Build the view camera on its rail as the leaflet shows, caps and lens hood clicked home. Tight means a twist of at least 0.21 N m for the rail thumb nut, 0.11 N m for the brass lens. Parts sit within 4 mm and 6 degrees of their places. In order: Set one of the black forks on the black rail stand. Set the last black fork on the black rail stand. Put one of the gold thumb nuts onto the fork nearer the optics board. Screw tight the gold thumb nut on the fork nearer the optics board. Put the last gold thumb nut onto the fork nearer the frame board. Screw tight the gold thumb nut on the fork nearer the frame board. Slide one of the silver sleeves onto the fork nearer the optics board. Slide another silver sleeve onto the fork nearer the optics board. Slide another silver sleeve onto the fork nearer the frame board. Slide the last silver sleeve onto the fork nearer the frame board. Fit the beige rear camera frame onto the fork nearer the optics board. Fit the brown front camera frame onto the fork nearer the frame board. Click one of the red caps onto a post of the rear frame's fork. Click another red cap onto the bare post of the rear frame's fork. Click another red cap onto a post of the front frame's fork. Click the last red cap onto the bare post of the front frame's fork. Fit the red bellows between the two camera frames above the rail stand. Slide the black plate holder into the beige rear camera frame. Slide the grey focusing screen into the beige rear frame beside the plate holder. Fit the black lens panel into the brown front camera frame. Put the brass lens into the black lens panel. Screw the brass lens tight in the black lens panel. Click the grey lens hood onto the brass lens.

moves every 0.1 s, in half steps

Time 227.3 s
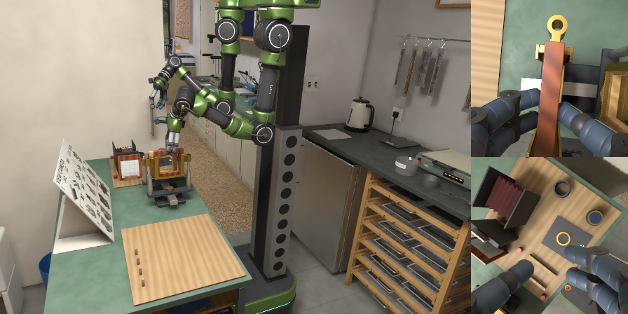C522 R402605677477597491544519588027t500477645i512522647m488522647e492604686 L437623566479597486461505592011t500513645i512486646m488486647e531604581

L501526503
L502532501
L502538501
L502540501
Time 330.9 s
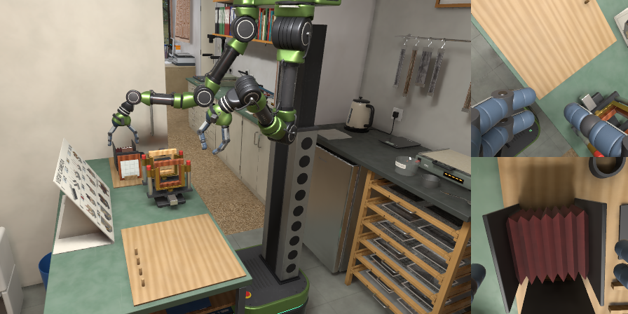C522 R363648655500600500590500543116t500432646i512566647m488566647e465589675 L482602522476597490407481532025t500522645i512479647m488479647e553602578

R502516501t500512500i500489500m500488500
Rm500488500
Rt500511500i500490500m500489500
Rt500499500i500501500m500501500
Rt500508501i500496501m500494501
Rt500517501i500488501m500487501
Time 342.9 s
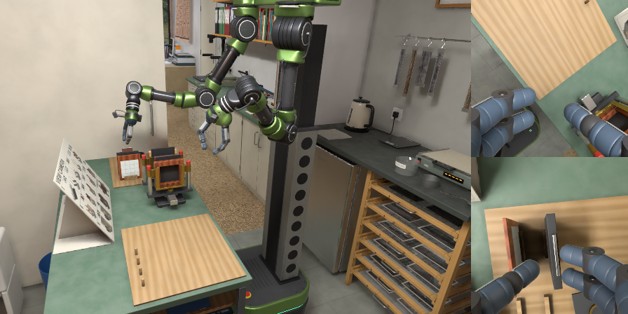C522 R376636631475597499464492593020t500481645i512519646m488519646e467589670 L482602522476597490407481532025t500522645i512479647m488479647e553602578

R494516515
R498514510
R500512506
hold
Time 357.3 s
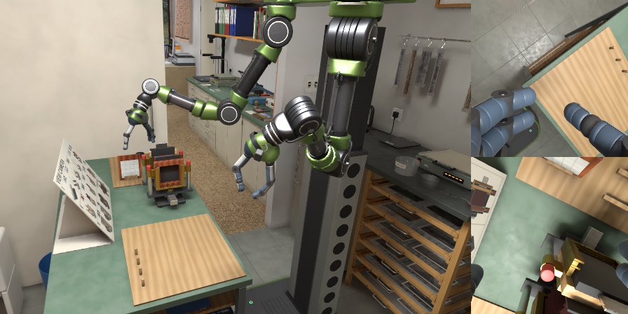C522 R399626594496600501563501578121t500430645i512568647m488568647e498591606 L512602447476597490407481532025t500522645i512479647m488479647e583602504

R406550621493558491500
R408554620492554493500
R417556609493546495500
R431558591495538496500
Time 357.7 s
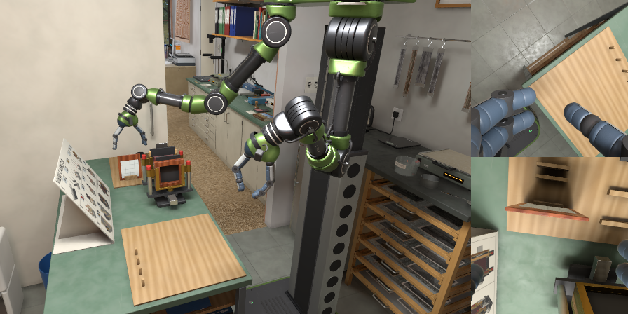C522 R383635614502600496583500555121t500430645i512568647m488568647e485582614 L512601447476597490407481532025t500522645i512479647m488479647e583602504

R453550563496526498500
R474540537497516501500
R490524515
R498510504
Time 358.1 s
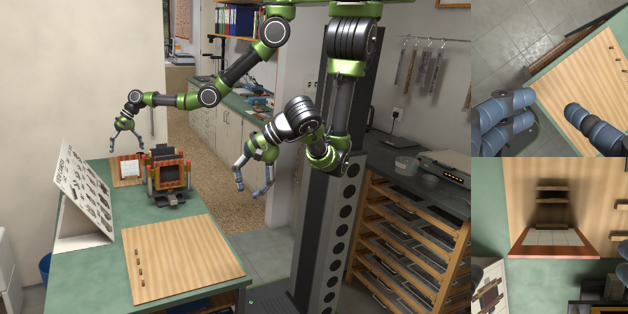C522 R378642620502600494588501547121t500430645i512568647m488568647e478575618 L512601447476597490407481532025t500522645i512479647m488479647e583602504

hold
hold
hold
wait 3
R503498497
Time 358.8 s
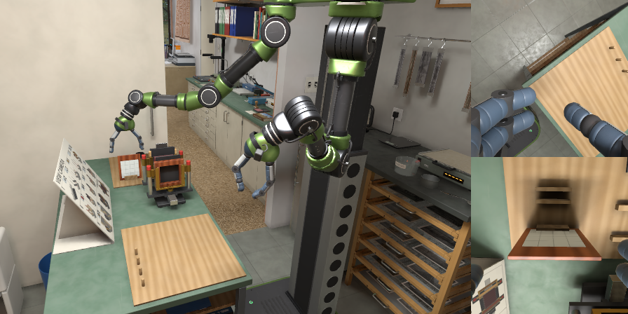C522 R378642620502600495588501547121t500430645i512568647m488568647e478575618 L512602447476597490407481532025t500522645i512479647m488479647e583602504

hold
hold
hold
R504508502501500498500
R505520504
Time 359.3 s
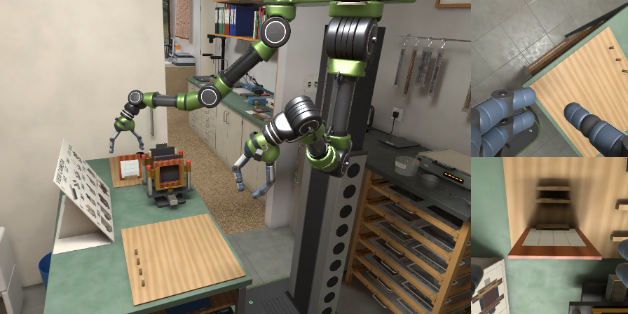C522 R378643620502600495588501547121t500430645i512568647m488568647e478575617 L512601447476597490407481532025t500522645i512479647m488479647e583602504

R503534503
R504538502
R503536499
R505528498t500505500i500496500m500496500
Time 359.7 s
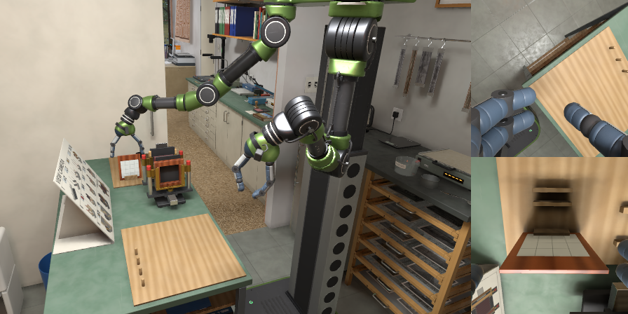C522 R378649620503600495588500547121t500430645i512568647m488568647e476573618 L512601447476597490407481532025t500522645i512479647m488479647e583602504

R505516498t500512500i500488500m500489500
Rt500512500i500488500m500489500
R503500499t500512500i500488500m500489500
Rt500502500i500499500m500499500
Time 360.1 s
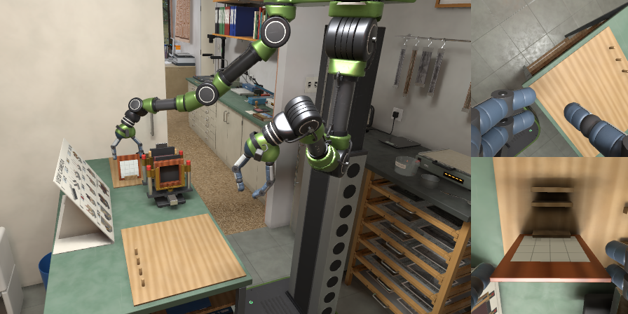C522 R378651620502600495588500547098t500442645i512556647m488558647e475573618 L512601447476597490407481532025t500522645i512479647m488479647e583602504

R503498499t500505501i500497501m500496501
Rt500509501i500495501m500492501
Rt500511501i500493501m500490501
Rt500512501i500493500m500488501
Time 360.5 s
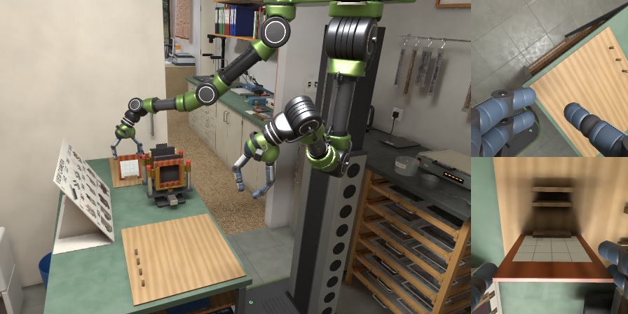C522 R378652620502600495588500547093t500445646i512551648m488560647e475573618 L512602447476597490407481532025t500522645i512479647m488479647e583602504

Ri500494500m500486501
R504496500t500511500m500485501
R502486501i500497500
R502472501m500484501
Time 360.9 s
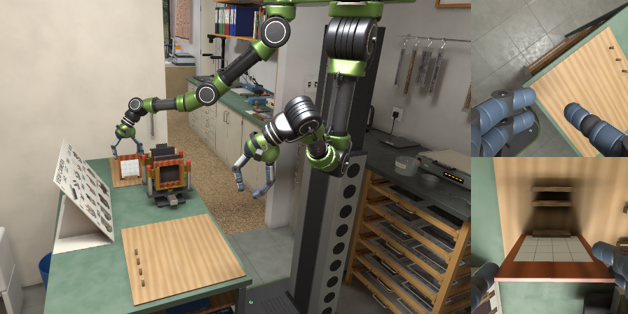C522 R378651620502600495588500547090t500446645i512546647m488560646e475573618 L512602447476597490407481532025t500522645i512479647m488479647e583602504

R504450502
R512432498
R532414489
R555402477502500501500
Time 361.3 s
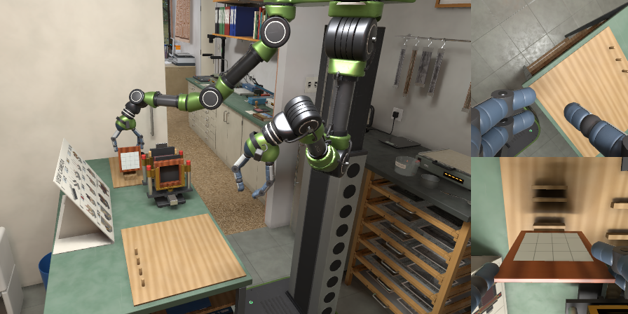C522 R381639620502600495588500547090t500446645i512545647m488560646e479577617 L512601447477597490407481532025t500522645i512479647m488479647e583602504

R581396466
R596394459504500502500
R605396454
R609398454504498500500
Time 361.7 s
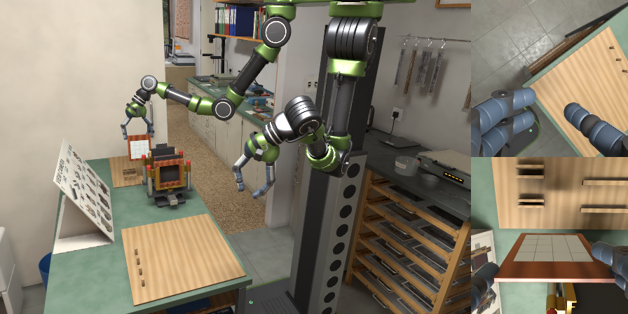C522 R396622613500600497588501547090t500446645i512545647m488560646e493588613 L512601447477597490407481532025t500522645i512479647m488479647e583602504

R610402452504498500500
R610408452
R602424457503500499500
R589444462
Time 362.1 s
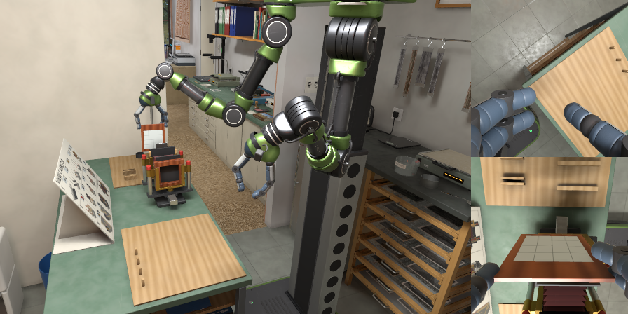C522 R412608606499600499588501548090t500446645i512545647m488560646e504594610 L512602447477597490407481532025t500522645i512479647m488479647e583602504

R563472474
R540494482
R521504491
hold
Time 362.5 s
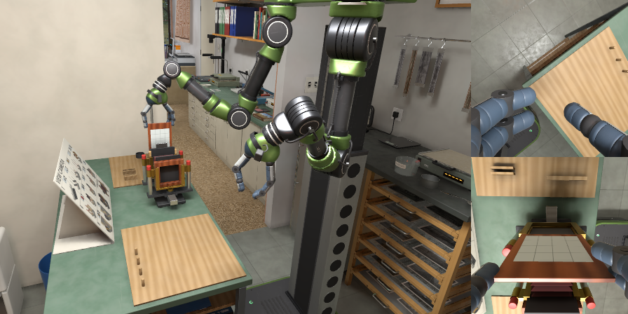C522 R420606602500600500588500547090t500446645i512545647m488560646e509596608 L512602447476597490407481532025t500522645i512479647m488479647e583602504

R504500500
hold
hold
R503502497500498500500
R504504495
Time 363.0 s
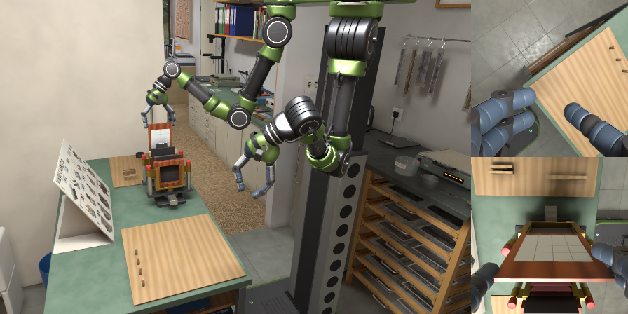C522 R421606602500600499588500548090t500446645i512545647m488560646e509596608 L512602447476597490407481532025t500522645i512479647m488479647e583602504

R505506493
R507506492
R507504494501500498500
hold
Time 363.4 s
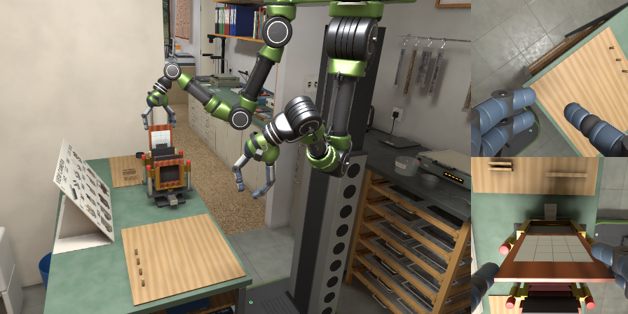C522 R421607601501600500588499548090t500446645i512545647m488560646e510596608 L512602447476597490407481532025t500522645i512479647m488479647e583602504

hold
hold
R502502501
R502506501
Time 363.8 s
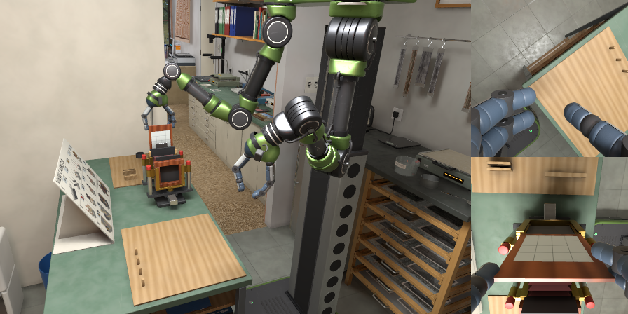C522 R421608601501600500588499548090t500446645i512545647m488560646e510596608 L512602447476597490407481532025t500522645i512479647m488479647e583602504

R502510501
R502512501499500502500
R502512501
R502510501
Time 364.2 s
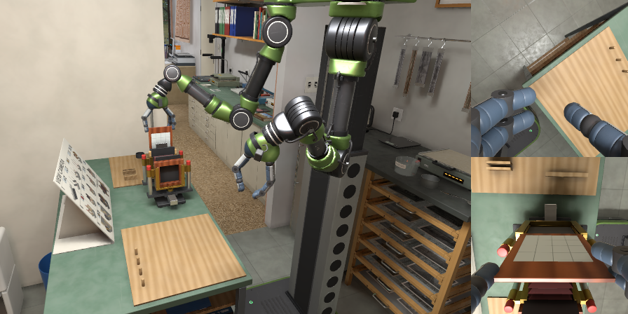C522 R421610601501600500588499548090t500446645i512545647m488560646e511596608 L512602447476597490407481532025t500522645i512479647m488479647e583602504

hold
hold
hold
R502512501t500509501m500484501
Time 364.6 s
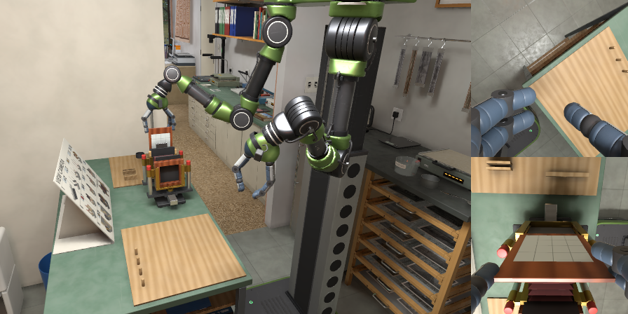C522 R421610601501600500588500548090t500446645i512545647m488560646e512597608 L512602447476597490407481532025t500522645i512479647m488479647e583602504

R502528501
R502546501
R504560502
R504568500
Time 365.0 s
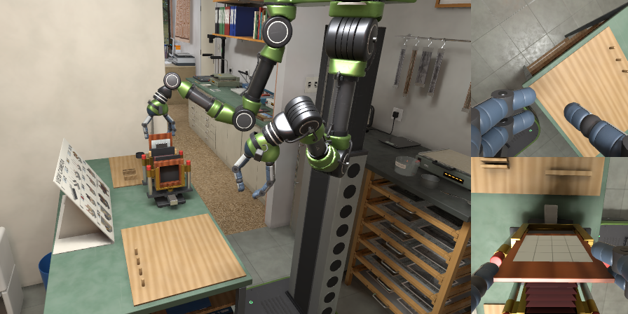C522 R421619601501600500588499548090t500445646i512545647m488560646e514598608 L512602447476597490407481532025t500522645i512479647m488479647e583602504

R503568499
R503560499
R502548501
R502534501
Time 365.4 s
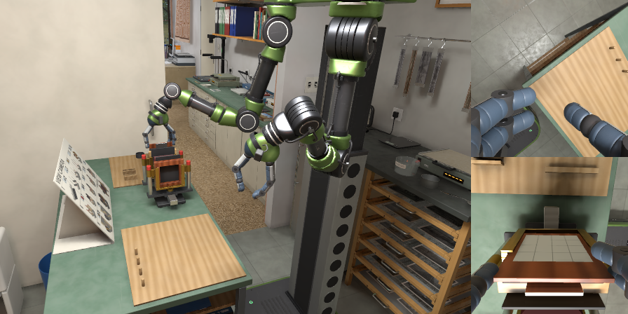C522 R421629601501600500588499548090t500445646i512545647m488560646e518599608 L512602447476597490407481532025t500522645i512479647m488479647e583602504

R504526502
R504514502
hold
R503502499
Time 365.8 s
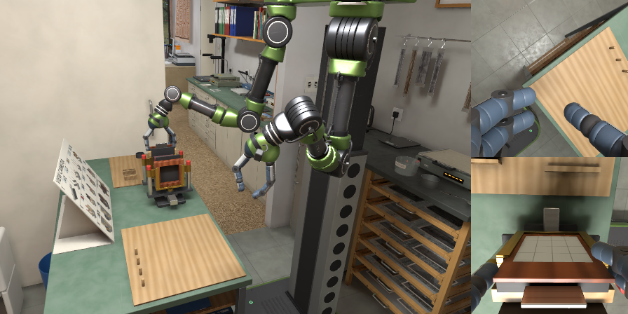C522 R421631601501600499588500548090t500445646i512545647m488560646e519599608 L512602447476597490407481532025t500522645i512479647m488479647e583602504

hold
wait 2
Rt500506500m500490501
Rt500501500m500498500
Rt500499500i500501500m500501500
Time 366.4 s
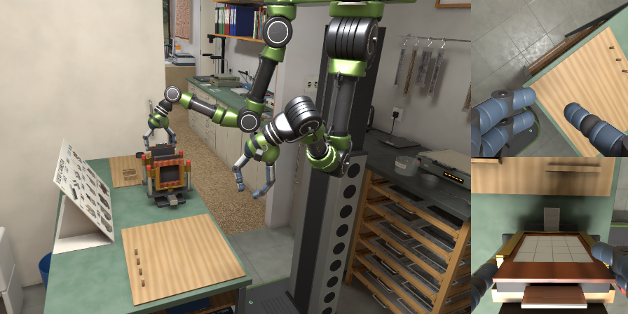C522 R421631601501600499588500548091t500445645i512545647m488561646e520599608 L512602447476597490407481532025t500522645i512479647m488479647e583602503

Rt500497500i500503500m500502500
R502500501t500496500i500505500m500503500
Rt500493500i500510500m500505500
Rt500491500i500517499m500508500
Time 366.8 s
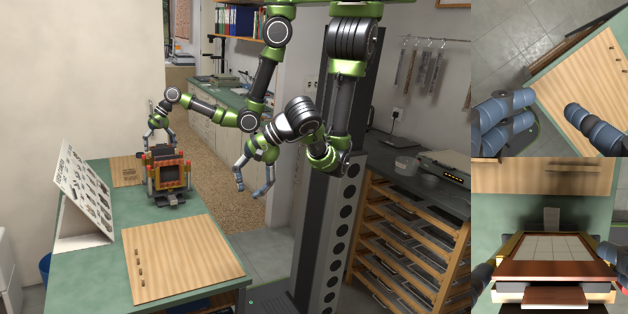C522 R421632601501600500588500548099t500441645i512550648m488564646e520599608 L512602447476597490407481532025t500522645i512479647m488479647e583602503

Rm500504501
Ri500510499m500499501
Rm500496501
R502492501
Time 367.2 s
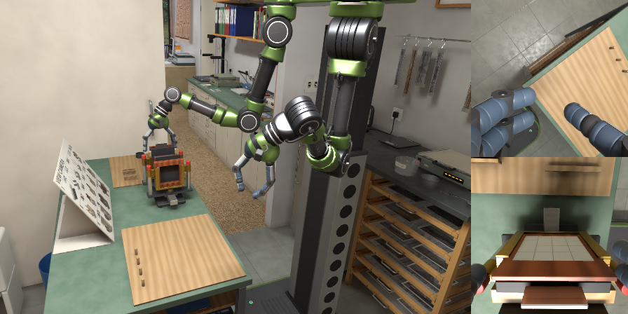C522 R421632601501600500588500548114t500434645i512564647m488566647e520599608 L512602447476597490407481532025t500522645i512479647m488479647e583602504

R502480501
R502466501
R502458501
R502460501
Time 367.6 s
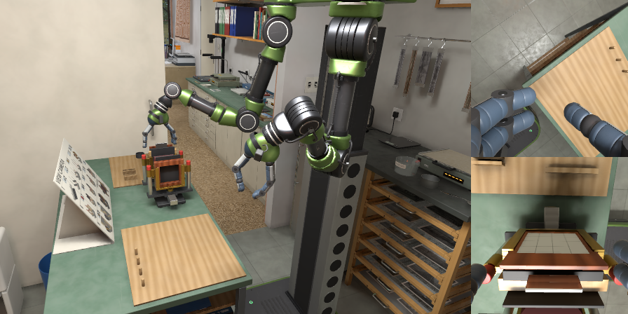C522 R421626601500600500588500548114t500434645i512565647m488566647e518599608 L512602447476597490407481532025t500522645i512479647m488479647e583602504

R502474501
hold
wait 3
Rt500499500i500502500m500501500
Rt500496500i500504500m500503500
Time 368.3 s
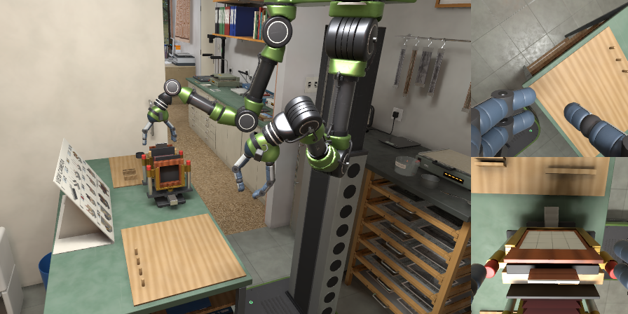C522 R421624601501600500588500548116t500433645i512566647m488566647e517598608 L512602447476597490407481532025t500522645i512479647m488479647e583602504

Rt500494500i500507500m500506500
Rt500493500i500507500m500507500
Rt500495500i500505500
hold
hold
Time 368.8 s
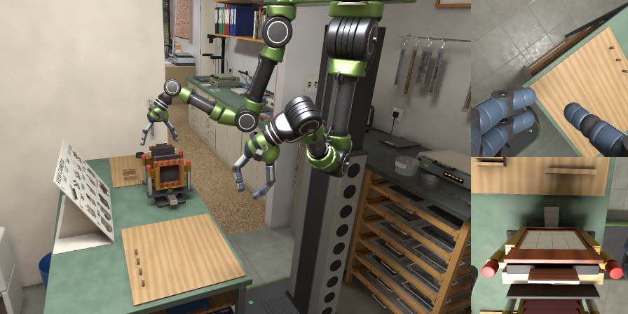C522 R421624601501600500588500548126t500425645i512574646m488574646e517598608 L512602447476597490407481532025t500522645i512479647m488479647e583602504

hold
R498502514
R495508533500504500500
R488518566500510500500
R482526598500518500500
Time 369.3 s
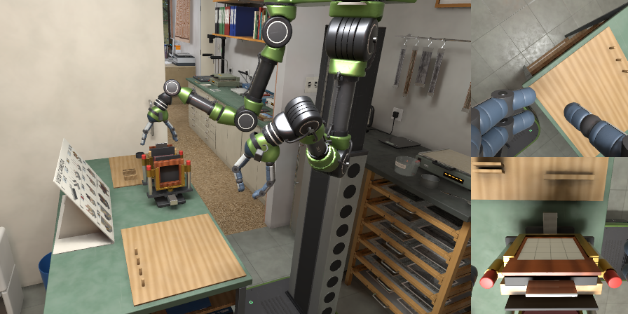C522 R420626606501600500589499546126t500425645i512574647m488574647e517598609 L512602447476597490407481532025t500522645i512479647m488479647e583602504

R474536628500528500500
R471542646500536500500t500505500i500496500m500496500
R469544658502542501500t500513500i500488500m500488500
R468544660502544501500i500488500m500488500
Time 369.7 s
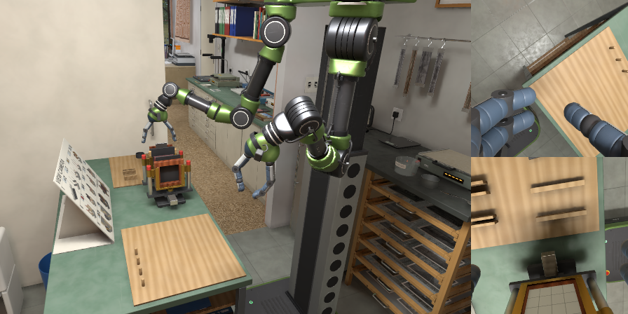C522 R415632629501600499596499529122t500430646i512569647m488569647e513597614 L512602447476597490407481532025t500522645i512479647m488479647e583602504

R469544662504544502500t500512500i500489500m500489500
R468544660504544502500t500512500i500489500m500489500
R472542650504538502500t500512500i500489500m500489500
R475536632501530503500t500512500i500489500m500489500
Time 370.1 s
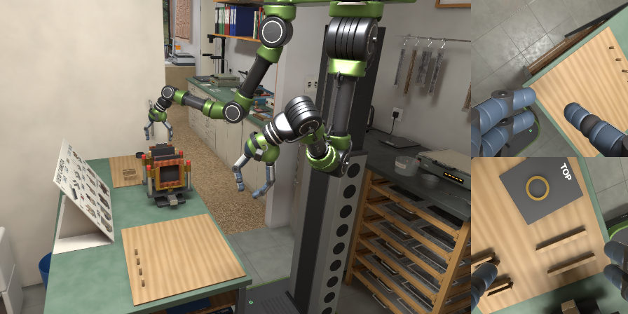C522 R409640656501600499600499504092t500445646i512555647m488555647e505593623 L512601447476597490407481532025t500522645i512479647m488479647e583602504

R480526602501520503500t500512497i500489499m500489499
R487516570t500512492i500489495m500489495
R494508536502506501500t500513487i500488490m500488490
Rt500511487i500487485m500487485
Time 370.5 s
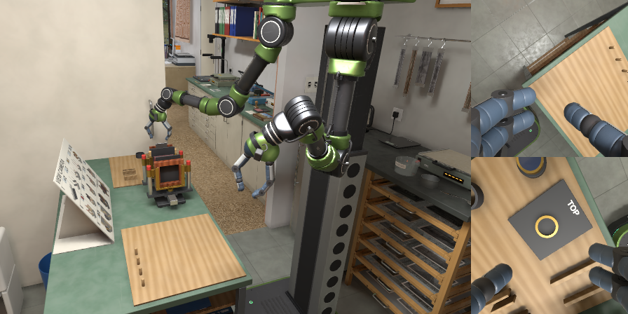C522 R406644670501600499600499495062t500461639i512540643m488540643e500589629 L512601447476597490407481532025t500522645i512479647m488479647e583602504

R503498503t500502500i500498499m500498499
R504498500502500501500t500501497i500499497m500499497
Rt500500499i500501500m500501500
Rt500505496i500495496m500495496
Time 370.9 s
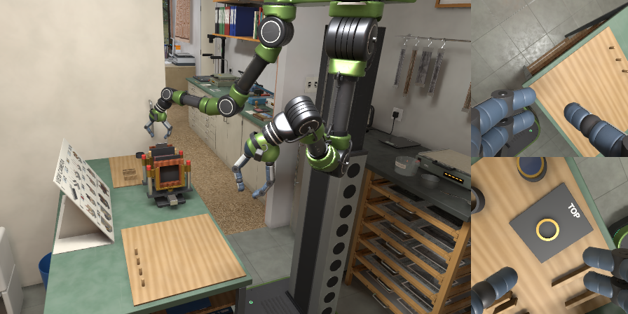C522 R406645670500600500600500495053t500465633i512535636m488535636e500589629 L512602447476597490407481532025t500522645i512479647m488479647e583602504

R503500499t500500499i500499499m500499499 L503502499
R503510499t500503499i500498499m500498499e498512499 L503512499e498512499
R503528499t500499499i500500498m500500498e498530499 L503530499e498530499
R503546499t500502499i500499499m500499499e498546499 L504548500e500546500
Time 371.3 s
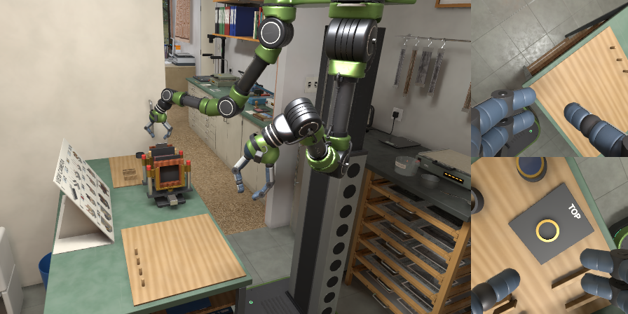C522 R406647670500600500600500495048t500468631i512533634m488533634e500590629 L512604447476597490407481532025t500522645i512479647m488479647e583603504

R503560499t500504498i500497499m500497499e498552499 L503562499e503554503
R501562498t500499500i500501500m500501500e498554499 L503564499e504554506
R503558499t500501499i500499499m500499499e498552499 L503560499e503554503
R502550501t500498499i500500497m500500497e498552499 L504552500e500552500
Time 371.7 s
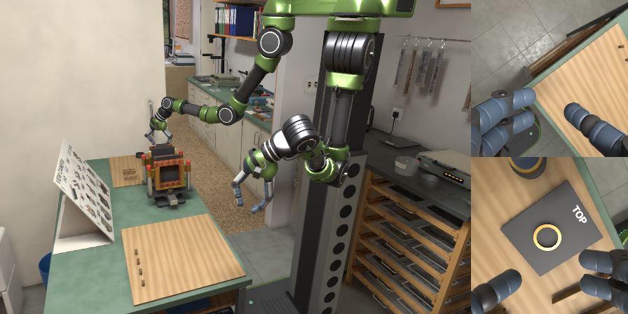C522 R406657670501600500600499495046t500469630i512532633m488532633e500599629 L512614447476597490407481532025t500522645i512479647m488479647e584613505

R503548499t500499499e500552500 L504550500e498552499
R503544499e500552500 L503546499e498552495
R503532499e500548500 L503534499e493548491
hold
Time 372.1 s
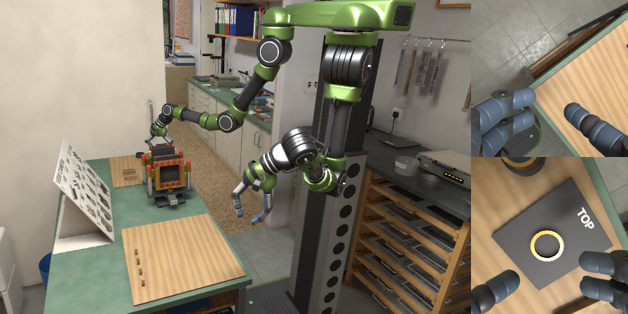C522 R406665670500600500600500495046t500468630i512531631m488531631e500608629 L512622447476597490407481532025t500522645i512479647m488479647e583621504

hold
hold
hold
R501508498
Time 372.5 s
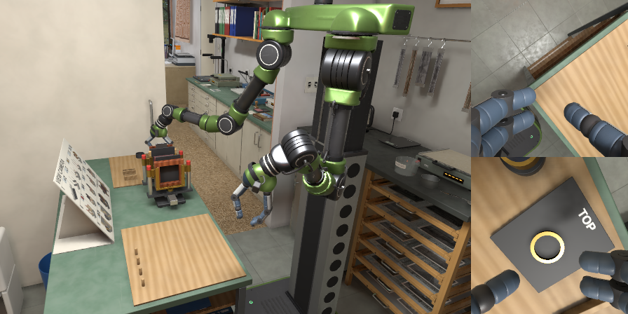C522 R406666670500600500600500495046t500468630i512531631m488531631e500610629 L512623447476597490407481532025t500522645i512479647m488479647e583623503

R499520497
R497530497
R498530499
R501522498
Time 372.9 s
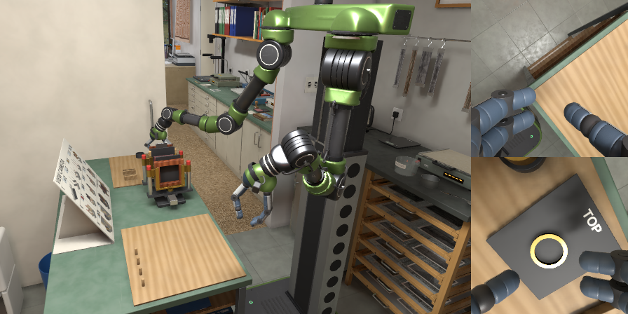C522 R405670670501600500600499495046t500468630i512531631m488531631e499609629 L512623447476597490407481532025t500522645i512479647m488479647e583623504

hold
R503502499
hold
hold
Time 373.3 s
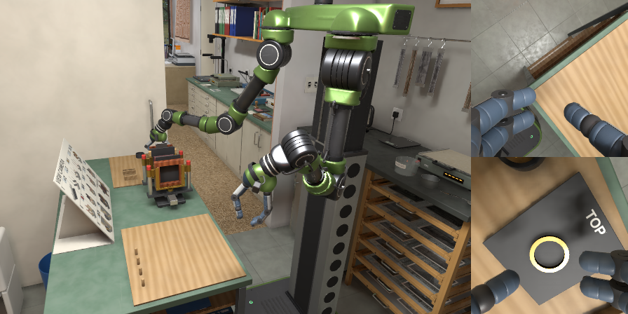C522 R405672670500600500600500495046t500468630i512531631m488531631e499609629 L512623447476597490407481532025t500522645i512479647m488479647e583623504

R500510500499500502500
R500524500
R502536501501500503500
R502538501
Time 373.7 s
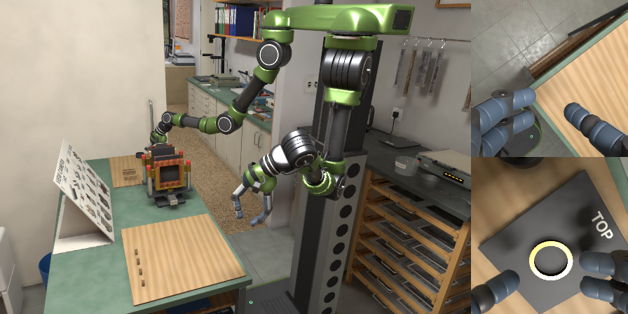C522 R405676670500600500600500495046t500468630i512531631m488531631e499609630 L512623447476597490407481532025t500522645i512479647m488479647e583623504

R502534501
R503528499t500504500i500496500m500496500
R503516499t500512500i500488500m500488500
Rt500512500i500488500m500488500
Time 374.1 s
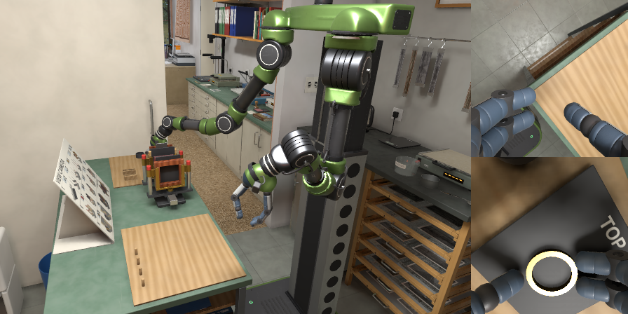C522 R404680670499600500600501495035t500474629i512526631m488526631e498609630 L512623447476597490407481532025t500522645i512479647m488479647e583623504

Rt500512500i500488500m500488500
Rt500500499i500500499m500500499
Rt500501498i500499498m500499498
Rt500500498m500499497
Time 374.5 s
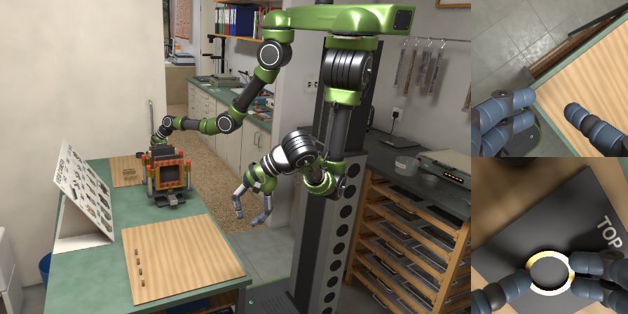C522 R405680670499600500600501495029t500477629i512523631m488524631e498609630 L513623447476597490407481532025t500522645i512479647m488479647e583623504

Rt500505499i500495499m500494499
R503500499t500506499i500494499m500493499
R503486499i500493499
R503466499t500507498i500493498
